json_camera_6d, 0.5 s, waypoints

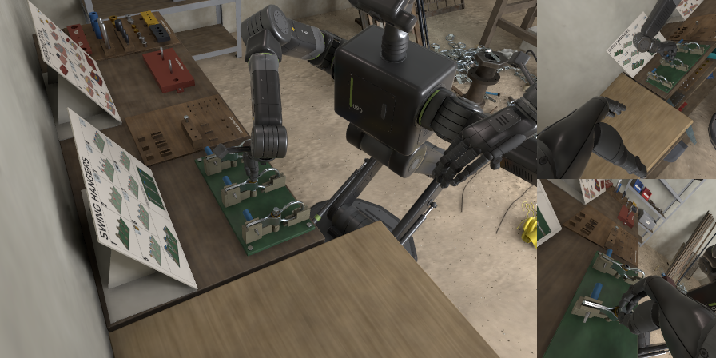R -40 -12 1113, -2 70 71, -21 -70 69, 5, tips 15 37 124, 24 58 125, 6 57 125, -10 43 56, -22 42 51. L 370 -19 806, -2 70 71, 98 -14 16, 96, tips 15 12 123, 21 -106 124, 4 -106 125, -13 -107 122, -28 -104 102. Base. Camera 861, 2 -71 -71
{"right": {"position": [-0.040, -0.012, 1.113], "rotation": [-0.978, 0.132, -0.162, -0.207, -0.698, 0.685], "gripper": 0.005, "thumb": [0.015, 0.037, 0.124], "index": [0.024, 0.058, 0.125], "middle": [0.006, 0.057, 0.125], "ring": [-0.010, 0.043, 0.056], "little": [-0.022, 0.042, 0.051]}, "left": {"position": [0.370, -0.019, 0.806], "rotation": [-0.215, -0.696, 0.685, 0.976, -0.140, 0.165], "gripper": 0.096, "thumb": [0.015, 0.012, 0.123], "index": [0.021, -0.106, 0.124], "middle": [0.004, -0.106, 0.125], "ring": [-0.013, -0.107, 0.122], "little": [-0.028, -0.104, 0.102]}, "base": [0.000, 0.000, 0.000]}

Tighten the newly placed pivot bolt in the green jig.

{"right": {"position": [-0.040, -0.013, 1.113], "rotation": [-0.978, 0.131, -0.162, -0.207, -0.699, 0.685], "gripper": 0.015, "thumb": [0.015, 0.032, 0.124], "index": [0.024, 0.064, 0.125], "middle": [0.006, 0.062, 0.125], "ring": [-0.010, 0.043, 0.056], "little": [-0.022, 0.041, 0.051]}, "left": {"position": [0.370, -0.020, 0.806], "rotation": [-0.215, -0.695, 0.686, 0.976, -0.140, 0.165], "gripper": 0.096, "thumb": [0.015, 0.012, 0.123], "index": [0.021, -0.106, 0.124], "middle": [0.004, -0.106, 0.125], "ring": [-0.013, -0.107, 0.122], "little": [-0.028, -0.104, 0.102]}, "base": [0.000, 0.000, 0.000]}
